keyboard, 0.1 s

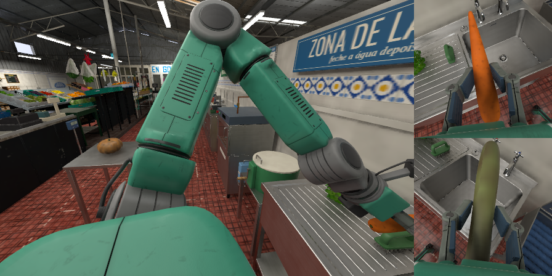R 507 262 -170, 66 57 50, 61 0 -80, 36. L 400 265 231, 81 57 -10, -12 0 -99, 23. Base. Head 75 20. Camera 1540, 0 35 94, 100 0 0

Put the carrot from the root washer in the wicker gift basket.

R> x10 L> x23 B -9 17 1.4
